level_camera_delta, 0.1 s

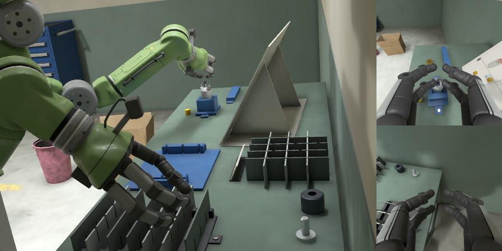R -58 301 572, 71 71 -2, -2 0 -100, 17, tips 18 -16 146, 18 17 146, -18 17 146, -18 -17 146. L 12 322 1494, 29 53 80, 94 0 -35, 9, tips 18 13 146, 18 -12 146, -18 -13 146, -18 13 146. Base. Camera 469, -4 32 95, 99 12 0

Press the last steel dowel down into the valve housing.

R500500500500500500501t500500500i500500500m500500500r500500500 L495502501498498497501t500500500i500500500m500500500r500500500 B500500500
